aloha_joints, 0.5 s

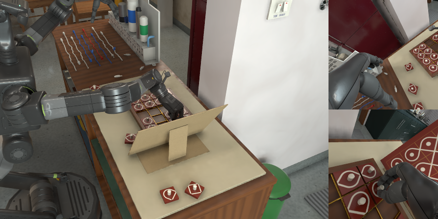R joints 106 23 -114 73 65 -83 112, 651 -215 54, 5 -2 -100, 56 -82 5, 5, tips 14 36 125, 24 57 126, 6 54 125, -10 43 56, -22 42 51. L joints 118 38 -55 98 79 -116 54, 469 187 413, 0 0 -100, -100 0 0, 96, tips 15 12 123, 21 -106 124, 4 -106 125, -13 -107 122, -28 -104 102. Torso joints 203. Base. Camera 163 -1155 926, 33 72 -61, 91 -41 1
[2.058, 0.660, -0.958, 1.712, 1.384, -2.018, 0.939, 1.00, 0.015, 0.012, 0.123, 0.021, -0.106, 0.124, 0.004, -0.106, 0.125, -0.013, -0.107, 0.122, -0.028, -0.104, 0.102, 1.849, 0.395, -1.997, 1.280, 1.126, -1.441, 1.956, 0.05, 0.014, 0.036, 0.125, 0.024, 0.057, 0.126, 0.006, 0.054, 0.125, -0.010, 0.043, 0.056, -0.022, 0.042, 0.051, 0.203, 0.000, 0.000, 0.000]

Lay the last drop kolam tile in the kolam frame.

[2.059, 0.660, -0.957, 1.713, 1.385, -2.020, 0.940, 1.00, 0.015, 0.012, 0.123, 0.021, -0.106, 0.124, 0.004, -0.106, 0.125, -0.013, -0.107, 0.122, -0.028, -0.104, 0.102, 1.849, 0.396, -1.996, 1.284, 1.127, -1.442, 1.958, 0.28, 0.015, 0.024, 0.124, 0.024, 0.067, 0.125, 0.006, 0.068, 0.125, -0.010, 0.041, 0.060, -0.022, 0.042, 0.054, 0.203, 0.000, 0.000, 0.000]
